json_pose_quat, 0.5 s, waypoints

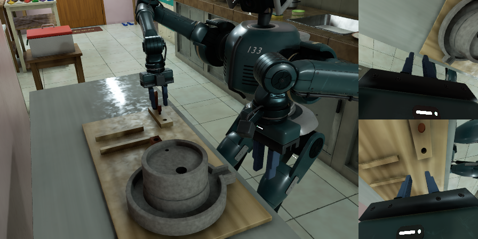R 340 -176 129, 2 12 -99, -99 17 0, 35. L 413 397 224, -1 1 -100, 2 -100 -1, 23. Base. Camera 840 755 637, -47 -74 -48, -84 54 -3
{"right": {"position": [0.340, -0.176, 0.129], "rotation": [0.047, -0.645, 0.762, 0.039], "gripper": 0.035}, "left": {"position": [0.413, 0.397, 0.224], "rotation": [0.003, -1.000, -0.009, 0.004], "gripper": 0.023}, "base": [0.000, 0.000, 0.000]}

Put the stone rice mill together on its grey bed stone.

{"right": {"position": [0.293, -0.262, 0.116], "rotation": [0.002, -0.647, 0.762, 0.004]}, "left": {"rotation": [0.004, -1.000, -0.009, 0.004]}}
